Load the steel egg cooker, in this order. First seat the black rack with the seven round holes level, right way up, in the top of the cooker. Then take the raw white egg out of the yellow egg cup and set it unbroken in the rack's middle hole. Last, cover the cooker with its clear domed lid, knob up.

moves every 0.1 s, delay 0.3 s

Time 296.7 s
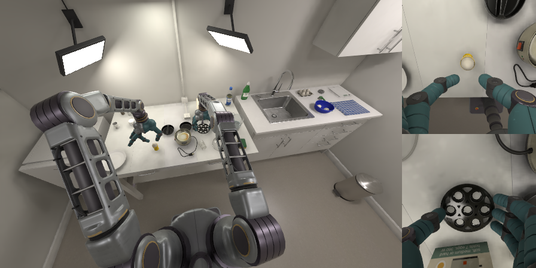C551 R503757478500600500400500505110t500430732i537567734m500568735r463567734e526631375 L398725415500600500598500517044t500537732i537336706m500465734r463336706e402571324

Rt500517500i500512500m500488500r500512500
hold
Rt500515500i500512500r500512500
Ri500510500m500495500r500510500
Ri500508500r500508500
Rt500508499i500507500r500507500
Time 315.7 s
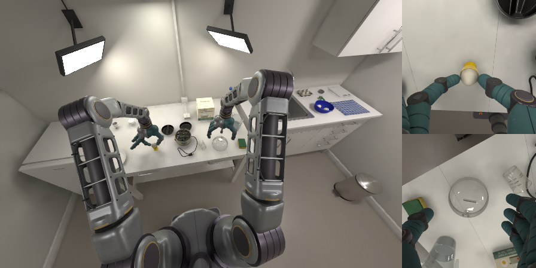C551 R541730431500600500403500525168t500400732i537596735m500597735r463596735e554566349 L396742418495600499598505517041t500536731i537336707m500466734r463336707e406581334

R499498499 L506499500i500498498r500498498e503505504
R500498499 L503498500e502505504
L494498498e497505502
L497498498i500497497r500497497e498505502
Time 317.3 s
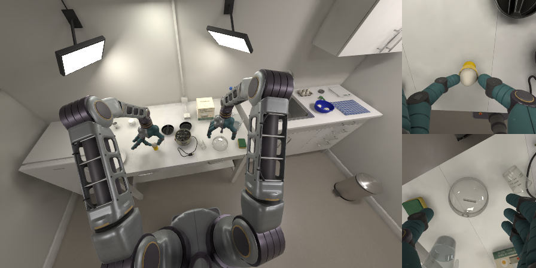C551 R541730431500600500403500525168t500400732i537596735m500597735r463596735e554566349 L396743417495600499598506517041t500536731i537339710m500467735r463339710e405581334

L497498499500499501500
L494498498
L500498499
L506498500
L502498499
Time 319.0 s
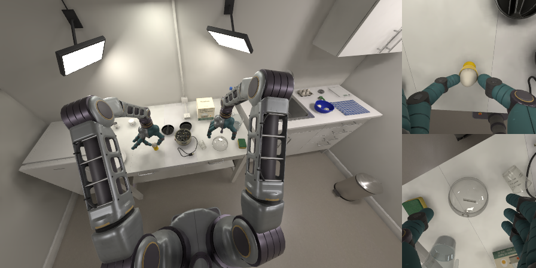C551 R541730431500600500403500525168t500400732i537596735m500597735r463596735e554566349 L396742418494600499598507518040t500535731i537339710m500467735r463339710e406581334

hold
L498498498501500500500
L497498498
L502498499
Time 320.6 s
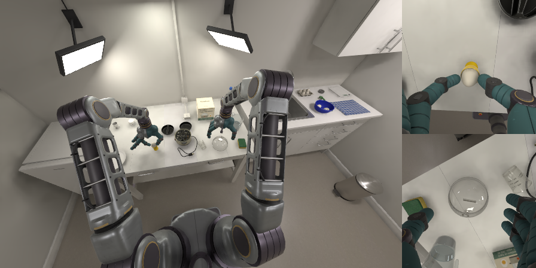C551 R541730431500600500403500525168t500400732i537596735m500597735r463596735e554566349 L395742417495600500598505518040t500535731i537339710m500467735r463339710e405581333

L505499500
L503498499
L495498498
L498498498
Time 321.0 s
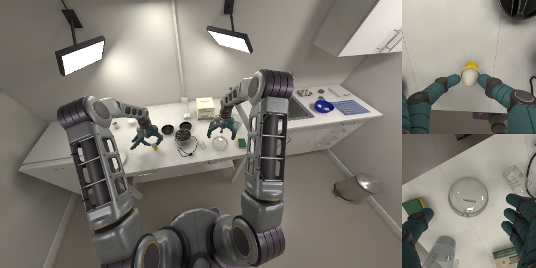C551 R541730431500600500403500525168t500400732i537596735m500597735r463596735e554566349 L395742417495600500598505518040t500535731i537339710m500467735r463339710e405581333

L506499500
L503498499
L495498498
L497498498
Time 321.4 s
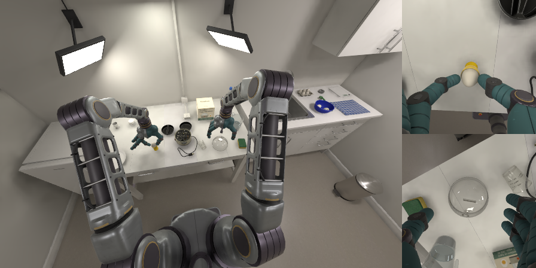C551 R541730431500600500403500525168t500400732i537596735m500597735r463596735e554566349 L395742417495600500598505518040t500535731i537339710m500467735r463339710e405581333

L505499500
L505499500
L499498499
hold
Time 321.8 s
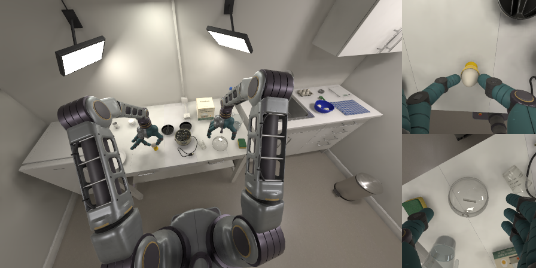C551 R541730431500600500403500525168t500400732i537596735m500597735r463596735e554566349 L395742417495600500598505518040t500535731i537339710m500467735r463339710e405581333

L498498498
hold
L500498499
L500498499
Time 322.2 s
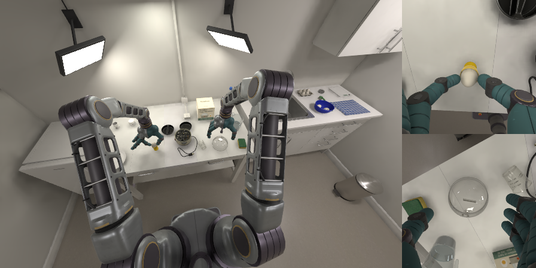C551 R541730431500600500403500525168t500400732i537596735m500597735r463596735e554566349 L395742417495600499598505518040t500535731i537339710m500467735r463339710e405581333

L498498499
L497498498499501501500
L501499499
L507499500500500500500
L502499499
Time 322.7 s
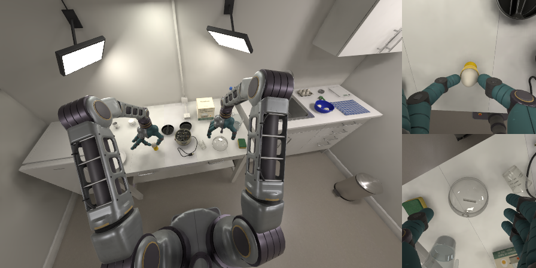C551 R541730431500600500403500525168t500400732i537596735m500597735r463596735e554566349 L394742417495600499598506518040t500535731i537339710m500467735r463339710e405581333

L494497498
L497498499
L506499500
L504499499
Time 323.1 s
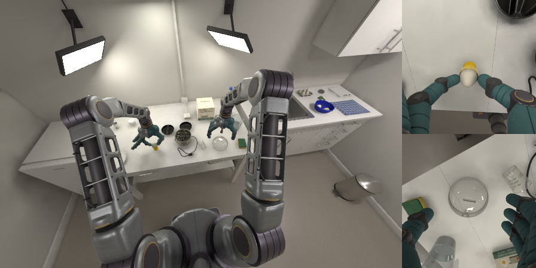C551 R541730431500600500403500525168t500400732i537596735m500597735r463596735e554566349 L395742417494600499598506518040t500535731i537339710m500467735r463339710e405581333

L495498498e495506501
L497498499e495506502
L505499500
R500498499 L503498499
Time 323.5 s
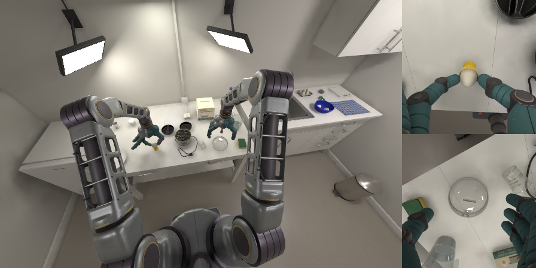C551 R541730431500600500403500525168t500400732i537596735m500597735r463596735e554566349 L395742417494600499598506518040t500535731i537339710m500467735r463339710e405581333

L495498498
L497498498
L506499500
R500498499 L506499500
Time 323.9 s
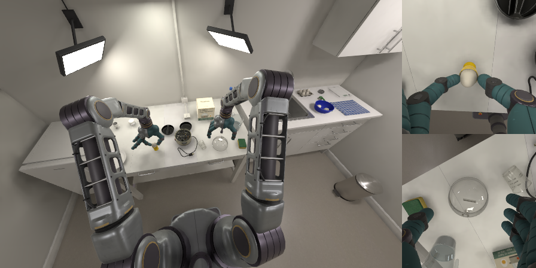C551 R541730431500600500403500525168t500400732i537596735m500597735r463596735e554566349 L395743417494600499598506518040t500535731i537339710m500467735r463339710e405582333

L499498499
hold
L498498498
R500498498
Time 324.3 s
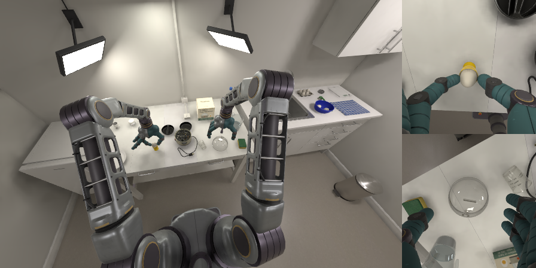C551 R541730431500600500403500525168t500400732i537596735m500597735r463596735e554566349 L396743418494600499598506518040t500535731i537339710m500467735r463339710e405582334

hold
Lt500498500i500497497m500503500r500497497
Lt500496500m500505500
hold
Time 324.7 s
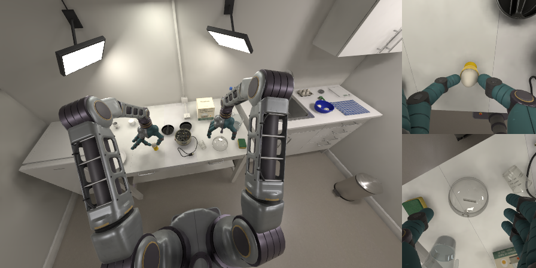C551 R541730431500600500403500525168t500400732i537596735m500597735r463596735e554566349 L395743417494600499598506518040t500535731i537339710m500467735r463339710e405582334

L500498498t500501500m500505500
Lt500498499i500497497m500505498r500497497
Lt500494498i500501501m500511496r500501501
Lt500489497i500507505m500515495r500507505
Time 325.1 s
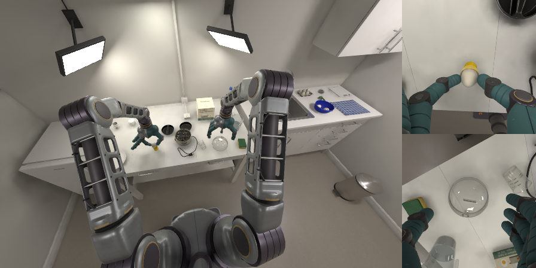C551 R541730431500600500403500525168t500400732i537596735m500597735r463596735e554566349 L395743417494600499598506518035t500533732i537340711m500470735r463340711e405581333

Li500510508m500513496r500510508
Lt500489497i500511508m500514496r500511508
Lt500489497i500510507r500510507
Li500509506m500514495r500509506
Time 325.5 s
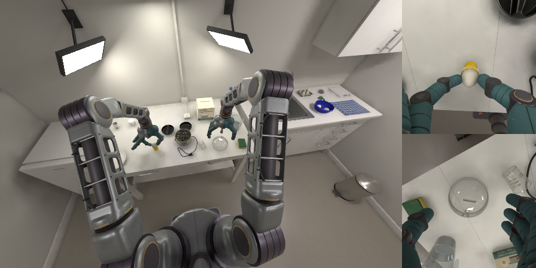C551 R541730431500600500403500525168t500400732i537596735m500597735r463596735e554566349 L395743417494600499598506518032t500533732i537345715m500473734r463345715e405581333

Li500509506r500509506
Li500509505r500509505
hold
L500496499
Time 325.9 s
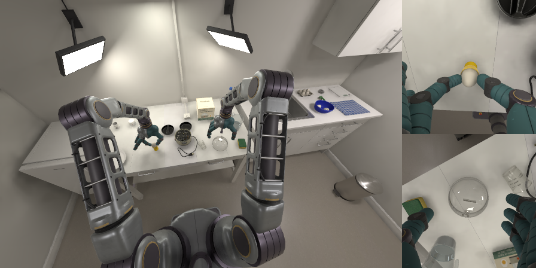C551 R541730431500600500403500525168t500400732i537596735m500597735r463596735e554566349 L395742417494600499598506518032t500533732i537357723m500472734r463357723e405581333

L500495499i500506503r500506503
L500493499
L500493499i500506503r500506503
Li500505502r500505502
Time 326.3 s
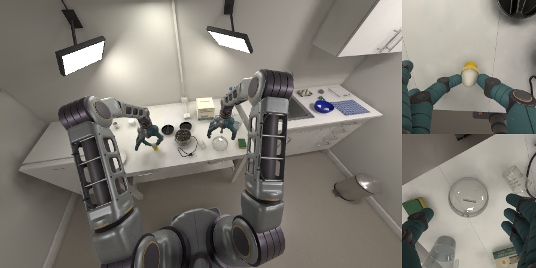C551 R541730431500600500403500525168t500400732i537596735m500597735r463596735e554566349 L395742417494600499598506518032t500533732i537365728m500472734r463365728e405581333

hold
Li500504501r500504501
hold
L500497498
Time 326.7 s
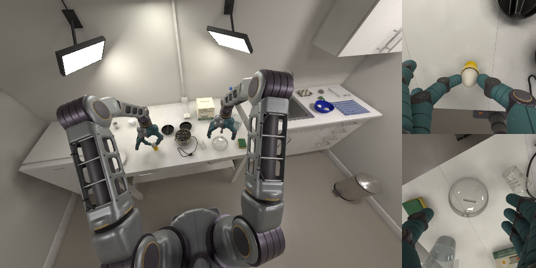C551 R541730431500600500403500525168t500400732i537596735m500597735r463596735e554566349 L395741417494600499598506518032t500533732i537372731m500472734r463372731e405580333

L500491498
R500498499 L501483499
L502471500
L506464501
L523464508
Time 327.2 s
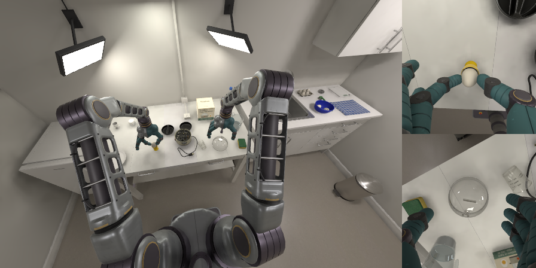C551 R541730431500600500403500525168t500400732i537596735m500597735r463596735e554566349 L395739417494600499598506518032t500533732i537375732m500472734r463375732e405579331

L542471516e520500508
L558483523e529509518
L563493525e534515523
L566499526e537518525
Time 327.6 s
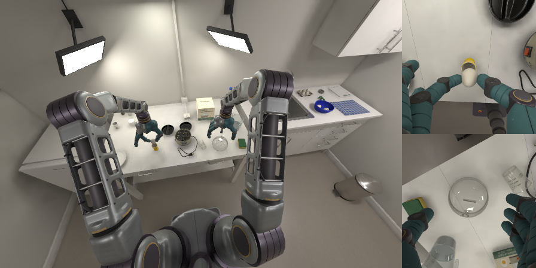C551 R541730431500600500403500525168t500400732i537596735m500597735r463596735e554566350 L401726420495600500598505518032t500533732i537375732m500472734r463375732e410573330

L565499525e537520524
L563499524e536521522
L561498523e535522521
L553498520
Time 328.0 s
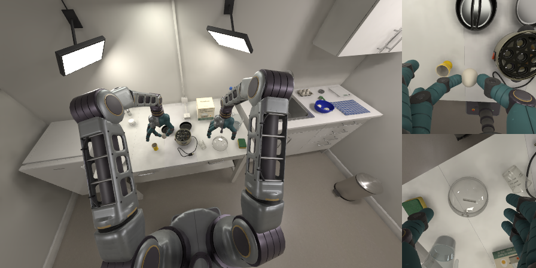C551 R541730431500600500403500525168t500400732i537596735m500597735r463596735e554566349 L425723430494600498598506518032t500533732i537375732m500472734r463375732e424578337

R499498499 L543498516
L529499511
L520499507
L510498503
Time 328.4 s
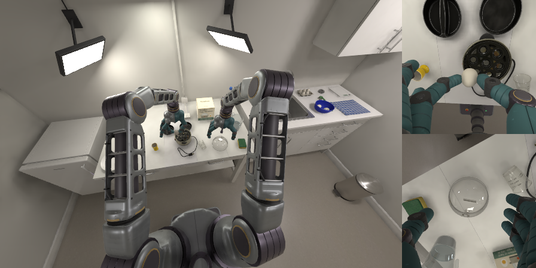C551 R541730431500600500403500525168t500400732i537596735m500597735r463596735e553566349 L448723440493600498598507518032t500533732i537375732m500472734r463375732e437585344

hold
L498498499
hold
L498500499
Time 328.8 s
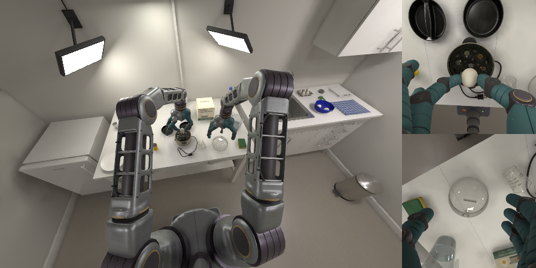C551 R541730431500600500403500525168t500400732i537596735m500597735r463596735e553566349 L456724443493600498598507518032t500533732i537375732m500472734r463375732e441586345

L498510499
L497520499
L497523499
L498517500
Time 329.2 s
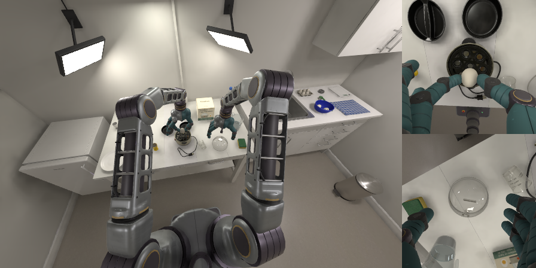C551 R541730431500600500403500525168t500400732i537596735m500597735r463596735e553566349 L456724443494600499598506518032t500533732i537375732m500472734r463375732e440587346

R500498498 L500510499
L500506498
hold
R499498499 L499500498
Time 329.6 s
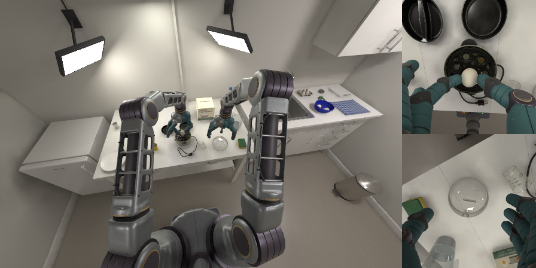C551 R541730431500600500403500525168t500400732i537596735m500597735r463596735e553566349 L455733443494600498598506518032t500533732i537375732m500472734r463375732e441592348

hold
hold
hold
L499500499
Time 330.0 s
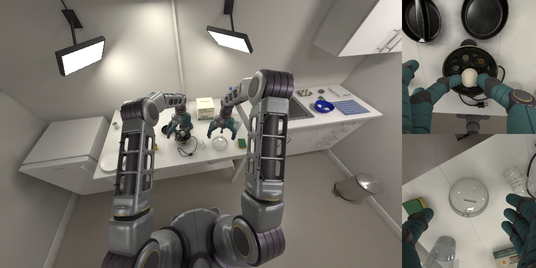C551 R541730431500600500403500525168t500400732i537596735m500597735r463596735e553566349 L455735443494600499598506518032t500533732i537375732m500472734r463375732e441592348

L499503499
L499505498
L500504498
L499498499
L499498499
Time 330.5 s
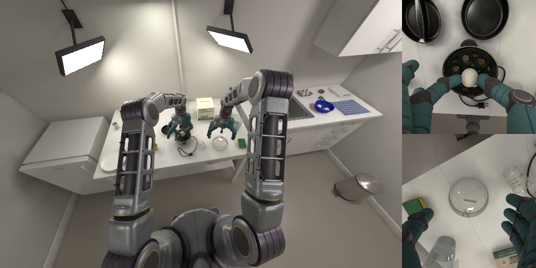C551 R541730431500600500403500525168t500400732i537596735m500597735r463596735e553566349 L455736443494600499598506518032t500533732i537375732m500472734r463375732e441593348

hold
hold
hold
hold
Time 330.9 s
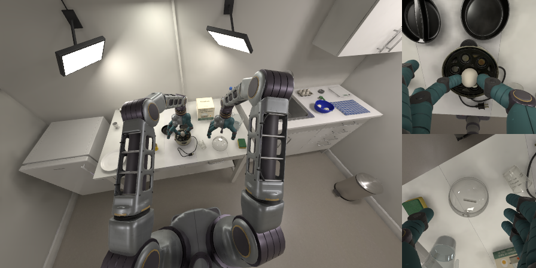C551 R541730431500600500403500525168t500400732i537596735m500597735r463596735e553566349 L455736443494600499598506518032t500532732i537375732m500472734r463375732e441593348

Lt500491497m500511497
Lt500497499m500504499
Lt500501500m500499500
Lm500499500
Lt500502500m500499500
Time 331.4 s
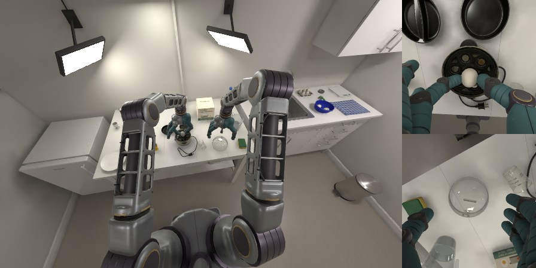C551 R541730431500600500403500525168t500400732i537596735m500597735r463596735e553566349 L455736443494600499598506518033t500533732i537375732m500472734r463375732e441593348

Lt500503500m500498500
Lt500506500i500495498m500494500r500495498
Lt500510500i500480489m500489500r500480489
Lt500507500i500478488m500491500r500478488
Li500478487r500478487
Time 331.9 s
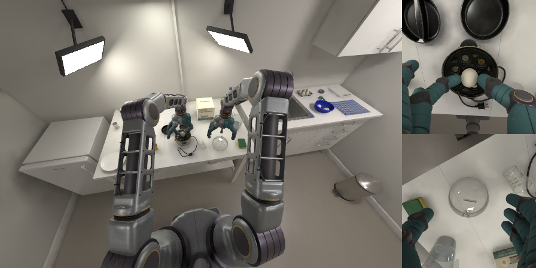C551 R541730431500600500403500525168t500400732i537596735m500597735r463596735e553566349 L455736443494600499598506518038t500535732i537375732m500469734r463375732e441593348

Li500482487r500482487
Li500484488r500484488
Li500488490r500488490
hold
